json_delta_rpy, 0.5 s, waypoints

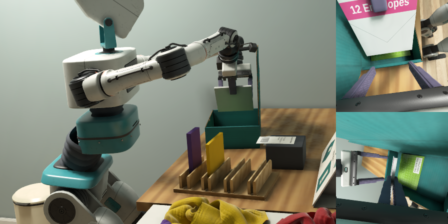R 494 103 181, 2 60 -80, -3 -80 -60, 7. L 498 226 89, -1 -35 -93, -100 4 0, 100. Base. Camera 558 -1783 552, -16 96 -23, 99 14 -8

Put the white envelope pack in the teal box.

{"right": {"position": {"x": 3.9, "y": 3.3, "z": -75.4}, "rotation": {"roll": 0.0, "pitch": 0.1, "yaw": 0.0}, "grip": 0.19}, "left": {"position": {"x": -0.7, "y": 0.4, "z": -9.7}, "rotation": {"roll": 0.8, "pitch": 0.0, "yaw": 0.2}}}
